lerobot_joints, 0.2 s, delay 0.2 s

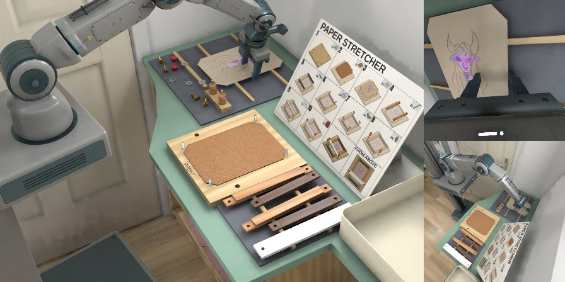R joints 8 68 8 62 14 50 -6, 726 23 32, 4 30 -95, -13 -94 -30, 57. Torso joints 577. Base. Camera -226 -1227 1065, 41 65 -64, 81 -58 -7
{"j1.pos": 7.6, "j2.pos": 67.6, "j3.pos": 7.6, "j4.pos": 62.2, "j5.pos": 13.9, "j6.pos": 50.3, "j7.pos": -5.9, "grip.pos": 51, "t1.pos": 577.2, "forward.pos": 0.0, "left.pos": 0.0, "turn_left.pos": 0.0}

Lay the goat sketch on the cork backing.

{"j1.pos": 5.5, "j2.pos": 70.0, "j3.pos": 12.9, "j4.pos": 59.4, "j5.pos": 18.0, "j6.pos": 49.6, "j7.pos": -5.0, "grip.pos": 51, "t1.pos": 577.1, "forward.pos": 0.0, "left.pos": 0.0, "turn_left.pos": 0.0}
